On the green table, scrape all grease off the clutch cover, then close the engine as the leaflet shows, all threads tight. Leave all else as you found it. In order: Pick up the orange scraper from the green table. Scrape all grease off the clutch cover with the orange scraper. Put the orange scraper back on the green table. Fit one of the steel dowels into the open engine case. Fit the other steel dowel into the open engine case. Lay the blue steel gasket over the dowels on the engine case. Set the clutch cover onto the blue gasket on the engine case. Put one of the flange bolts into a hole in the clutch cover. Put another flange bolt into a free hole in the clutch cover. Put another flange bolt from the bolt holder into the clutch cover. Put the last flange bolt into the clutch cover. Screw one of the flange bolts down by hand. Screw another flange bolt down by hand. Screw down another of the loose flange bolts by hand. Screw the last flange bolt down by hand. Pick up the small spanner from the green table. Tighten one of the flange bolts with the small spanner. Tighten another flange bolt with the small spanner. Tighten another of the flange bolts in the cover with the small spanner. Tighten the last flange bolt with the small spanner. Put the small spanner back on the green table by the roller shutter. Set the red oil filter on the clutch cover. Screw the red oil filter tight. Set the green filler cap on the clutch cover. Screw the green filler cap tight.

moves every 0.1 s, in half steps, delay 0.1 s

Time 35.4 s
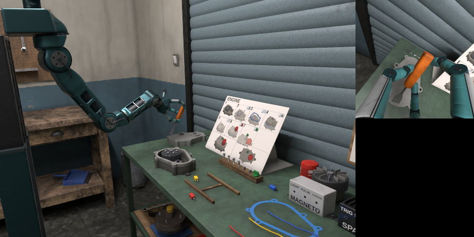C514 R496588644574553541549499413051t500490654i539523653m460523653e414576563

R434498545
R434498543
R455498530
R483498513
R498500502
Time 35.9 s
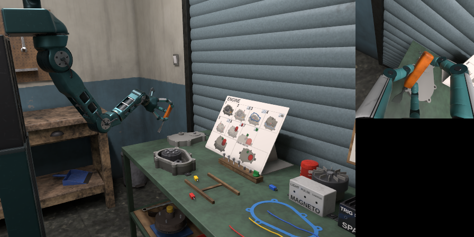C514 R480587655574553541549499413051t500490654i539523653m460523653e406578567

hold
hold
hold
R500488500494496494500
R502478500487492489500
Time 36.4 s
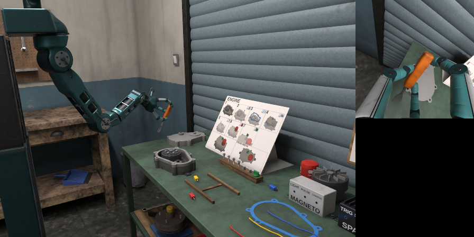C514 R479587655574553541549500413051t500490654i539523653m460523653e406578567

R504478498473484477500
R504486496460478470500
R504490496454474466500
R506494496452472466500
R506500492450472468500
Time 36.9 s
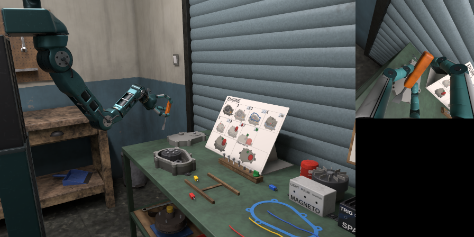C514 R480583655579547540558465426051t500490654i539523653m460523653e408575571

R505502488450472470500
R505508486449470472500
R507510486449468474500
R507512484451466478500
R505514480449466480500
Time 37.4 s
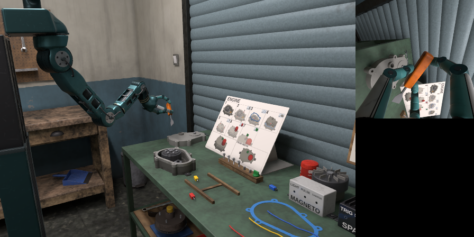C514 R482584652580544541557424470051t500490654i539523653m460523653e410572575

R505514480449466482500
R505516478451464484500
R507518476451462486500
R507518474451460486500
R505518472451458488500
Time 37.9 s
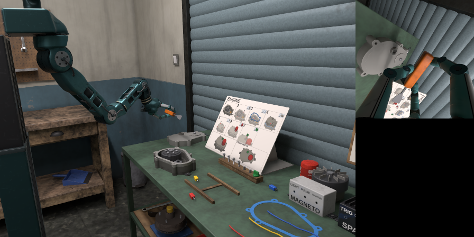C514 R483589646572552545544415527051t500490654i539523653m460523653e412570577

R503518470451458490500
R503516470454456494500
R503518470456454496500
R502516468458452496500
R502514468458450496500
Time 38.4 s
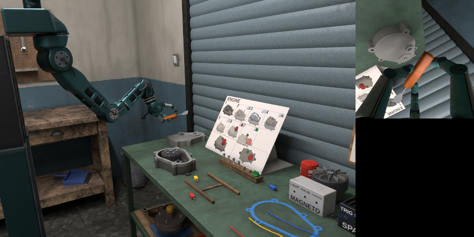C514 R484594638557567547516435574051t500490654i539523653m460523653e415568577

R500512468460448498500
R498512468462448500500
R498510468464448500500
R499510470466446500500
R497508472468444502500
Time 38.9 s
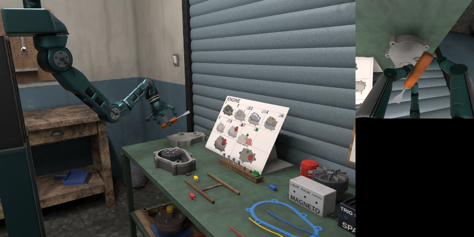C514 R483598629536583542475466590051t500490654i539523653m460523653e417568575

R495506472470444501500
R495506472472442501500
R495508474472442501500
R493508476474440501500
R493508478476440501500
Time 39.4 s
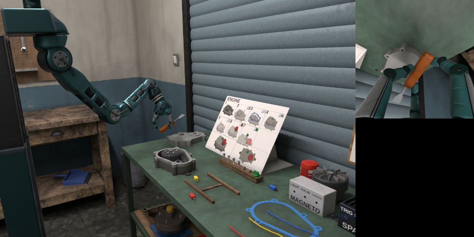C514 R481601621513595529426490567051t500490654i539523653m460523653e418570572

R493510480478440501500
R493512484480438501500
R491518486480438501500
R489522489482438499500
R490526490486438499500
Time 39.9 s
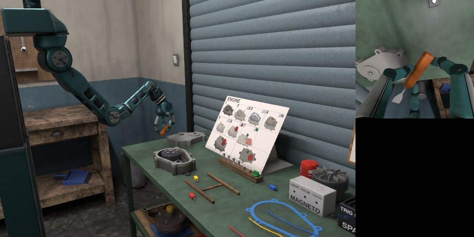C514 R479604616501599514403497523051t500490654i539523653m460523653e417571570

R490528494488436499500
R490536498488436497500
R492542500490440494500
R496542500494456494500
R498536498496474496500
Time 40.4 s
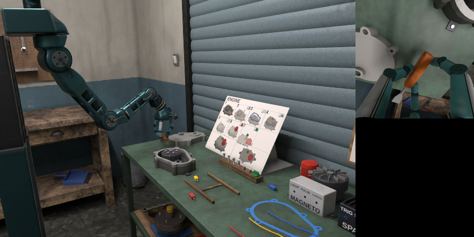C514 R476614615499600500408499461051t500490654i539523653m460523653e414576565

R498522498498488498500
hold
R500500500
hold
hold
R500512500500500502500
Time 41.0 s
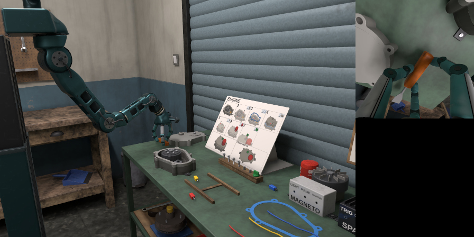C514 R476618615501600499411500454051t500490654i539523653m460523653e413576564

R500524500
R500528500
R500526500
R500520500
R500514500
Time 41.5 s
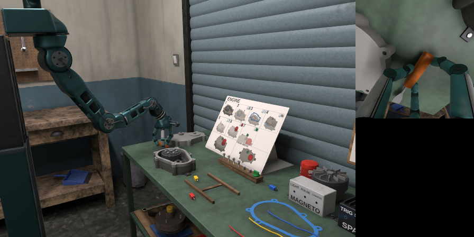C514 R476624615499600498411499454051t500490654i539523653m460523653e413577564

R500506500
hold
hold
R500500500t500509496i498499500m502499500
Rt500499500i500500501m500500501
Ri501501500m499501500
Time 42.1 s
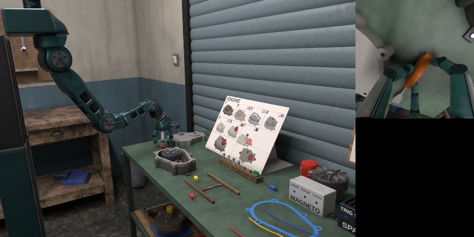C514 R476626615500600499411499454052t500488654i540523653m460523653e412577563

Rt500499500i502501500m498501500
Rt500499499i503501499m498501499
Rt500498499i503502500m497502500
Rt500489498i507504499m492504499
Rt500480499i511506500m489507500
Rt500477499
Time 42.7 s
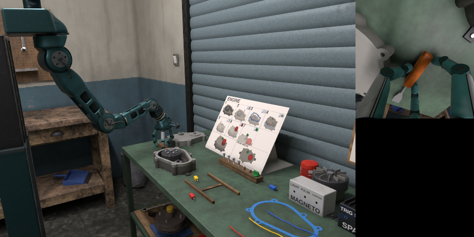C514 R476625615500600499411499454062t500483653i544525653m456525653e412577563

Rt500480500i505503500m496502500
Ri500500499m501500500
Rt500495500i497498500m503498500
Ri496498500m503498500
Ri496498500m504498500
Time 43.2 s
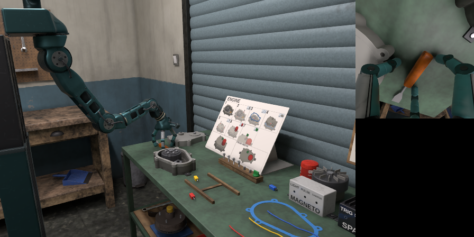C514 R476625615500600499411499454090t500457653i551529652m449529653e412577563

Ri496498500m504498500
Ri496498500m504498500
Ri496498500m504497500
Ri496497500m504497500
Ri495497500m505497500
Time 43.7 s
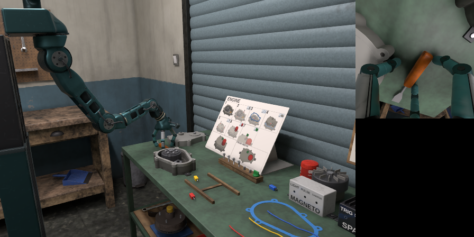C514 R476625615500600499411499454081t500457653i545526652m455526653e412577563

Ri495497500m504497500
Ri496497500m504497500
Ri496498500m504498500
hold
hold
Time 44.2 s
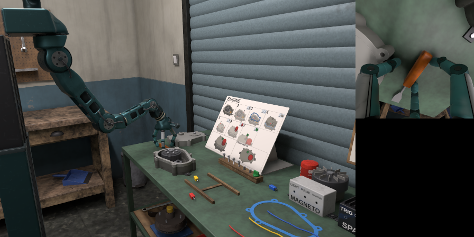C514 R476625615500600499411499454072t500457653i538522653m461522653e412577563

hold
hold
R500476500
R500452500
R500440500
R500446500
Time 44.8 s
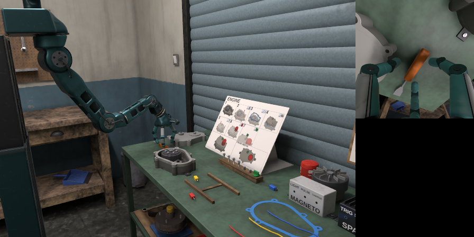C514 R476619615500600499411499454070t500457653i538522653m462522653e413576564

R500466500
hold
hold
hold
Rt500498500i502501500m499501500
Rt500488502i510506502m490506502
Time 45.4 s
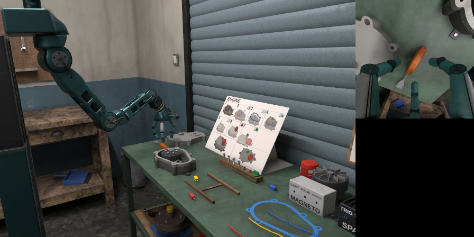C514 R476613615500600499411499454071t500456653i538522653m462522653e414575565

Rt500477503i523513503m477513503
Rt500467500i529517500m471517500
Rt500474498i526515497m475515497
Rt500484498i515509497
Rt500491498
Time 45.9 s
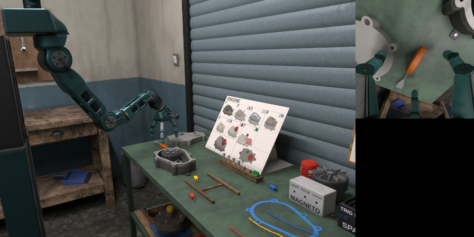C514 R476613615500600499411499454146t500420654i571541653m429541653e414575565

Rt500494499
hold
Rt500500499
R500498500t500511500i495497500m505497500
R500494500t500513500i490494500m510494500
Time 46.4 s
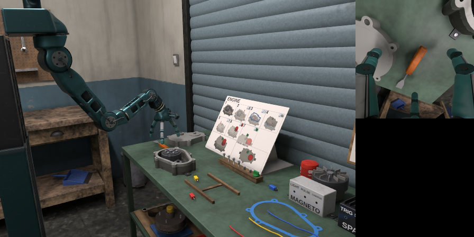C514 R476613615500600499411499454148t500415652i573542653m428542652e414575565

Rt500512500i490494500m510494500
Rt500508500i491495500m510494500
Rt500505500i491495500m510494500
Rt500504500i491495500m510494500
Rt500505500i491495500m510494500
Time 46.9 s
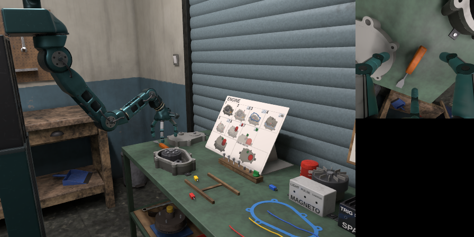C514 R476612615500600499411499454116t500432653i558533653m444532653e414575565

Rt500507500i491495500m510494500
Rt500508500i490494500m510494500
Rt500508500i490494500m510494500
Rt500508500i490494500m510494500
Rt500508500i490494500m510494500
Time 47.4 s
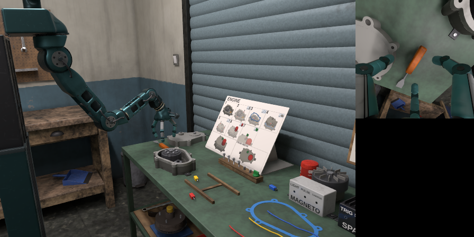C514 R476612615500600499411499454087t500442653i543525653m459524653e414575565

R500490500t500509500i490494500m511494500
R500474500t500510500i489494500m511494500
R508460496500508500500t500512500i489494500m511494500
R521452487500522502500t500512500i489494500m511494500
R541454472500538504500t500513500i489493500m511494500
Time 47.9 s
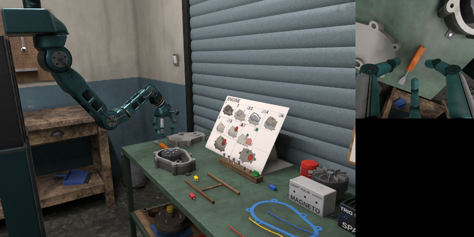C514 R477606614500600499409499458053t500458653i528516653m474515653e416574566

R560464455498550502500t500513500i490494500m505497500
R571476444498556500500t500513500i494497500m505497500
R573484438500558498500t500513500i496498500
R569488439500554498500t500506498i491495496m510494496
R563490443500550496500t500502499i499499499m501499499
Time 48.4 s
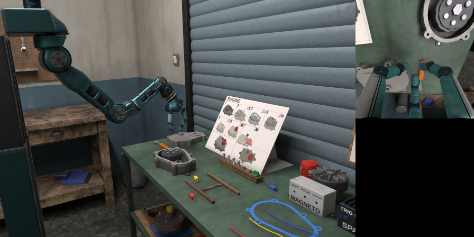C514 R494599600498600500400498505024t500478653i517510653m483510653e426567567

R550494456500544496500t500502500
R535504470500534498500m496502502
R519506483500522498500m498501501
hold
R500502498498502500500
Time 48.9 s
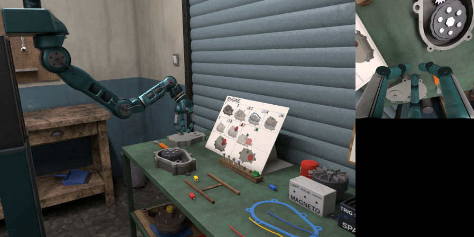C514 R504598591500600501407500536021t500481652i516509652m484509652e434561566

hold
hold
B500500498
B499500492
B498500483
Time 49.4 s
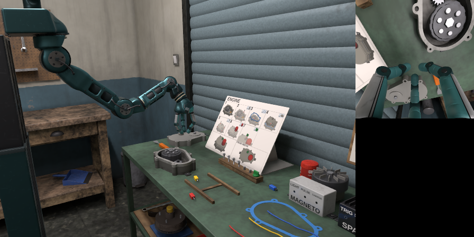C514 R505599590500600500407500537021t500481652i516509652m484509652e434561565

B497500473
R500498498 B496500464
B495500456
R502498498 B494500448
R500500498 B494500441
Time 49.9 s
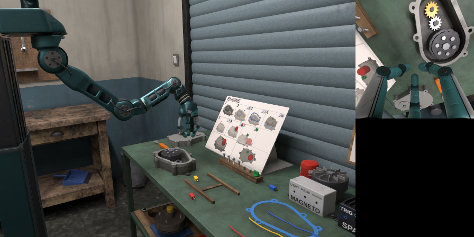C514 R510598572500600500412500548021t500481652i516509652m484509652e436561557

R500500498 B493500435
R500500498 B492501430
B491501426
B491501422
B491501420
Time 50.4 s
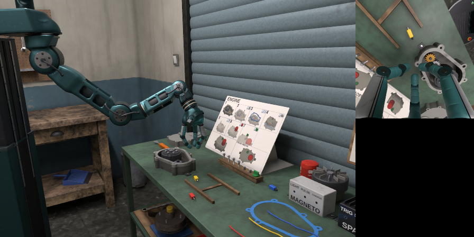C514 R513599530499600500427500568021t500481652i516509652m484509652e438561536

B491501418
R500500500 B491501418
B491501418
B491501419
B491501422
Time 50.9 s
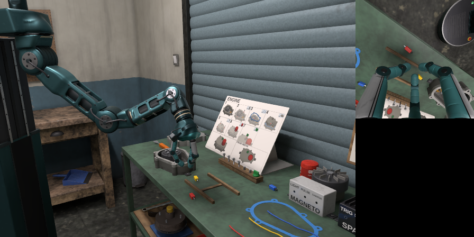C514 R502599483499600500451500587021t500481652i516509652m484509652e433561511

B492501426
B493501431
B493501436
B493501443
R500500502 B494501450
